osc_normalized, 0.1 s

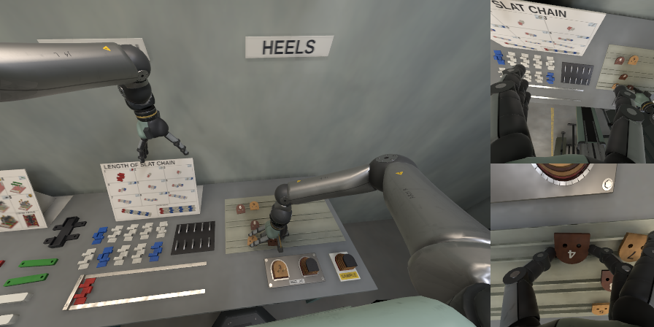R 418 -180 824, 0 1 -100, 3 100 1, 47, tips 0 -34 145, 23 102 130, 0 31 147, -23 102 130. L 640 221 1197, 0 0 -100, 0 -100 0, 126, tips 0 76 145, 23 -74 147, 0 -74 147, -23 -74 147. Base. Camera 138 -12 1592, 71 -10 -69, -14 -99 0

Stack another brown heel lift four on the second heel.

[0.000, 0.000, 0.000, 0.000, 0.000, 0.000, 0.51, 0.000, 0.014, -0.006, 0.000, 0.000, 0.000, 0.000, -0.016, -0.006, 0.000, -0.007, 0.006, 0.000, 0.000, 0.000, 0.000, 0.000, 0.000, -1.00, 0.000, 0.000, 0.000, 0.000, 0.000, 0.000, 0.000, 0.000, 0.000, 0.000, 0.000, 0.000, 0.000, 0.000, 0.000]
